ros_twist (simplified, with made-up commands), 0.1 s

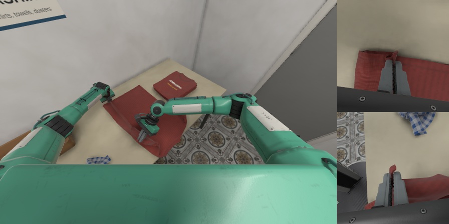R 358 154 971, -48 50 -72, 72 70 1, 5. L 745 500 837, 26 26 -93, 70 -72 0, 3. Base. Head 0 55. Camera 129 2 1560, 57 0 -82, 0 -100 0

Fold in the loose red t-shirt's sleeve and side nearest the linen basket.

right_twist: {linear: {x: -0.051, y: 0.047, z: 0.006}, angular: {x: 0.00, y: 0.00, z: 0.00}}
right_gripper: {position: 0.006}
left_twist: {linear: {x: 0.000, y: 0.000, z: 0.000}, angular: {x: 0.00, y: 0.00, z: 0.00}}
left_gripper: {position: 0.000}
cmd_vel: {linear: {x: 0.000, y: 0.000}, angular: {z: 0.00}}
head: {pan: 0.00, tilt: 0.00}
